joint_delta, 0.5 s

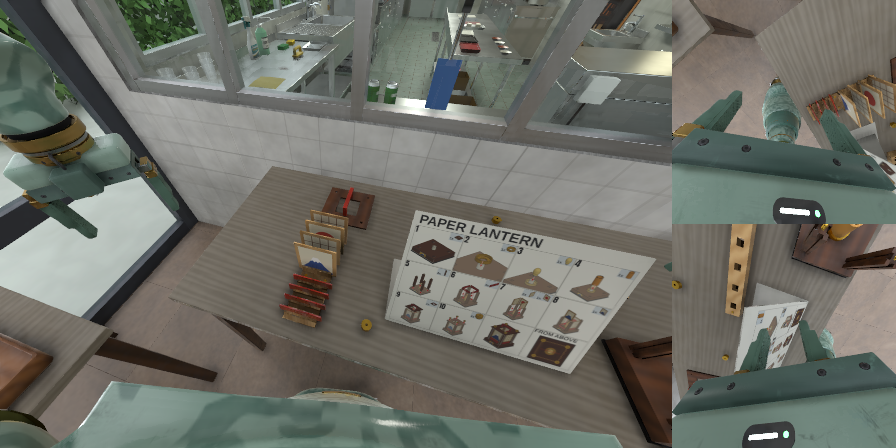R joints 68 99 -57 110 -124 115 44, 326 -528 1100, 1 -4 -100, -94 -34 0, 42. L joints 125 80 -105 124 -120 123 -143, 349 364 1137, 0 0 -100, 57 -82 0, 110. Torso joints 380. Base. Camera 128 6 1412, 64 5 -77, 8 -100 0

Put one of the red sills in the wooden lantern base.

R489400549609448560457500 L500500500499500499500500 B500500500
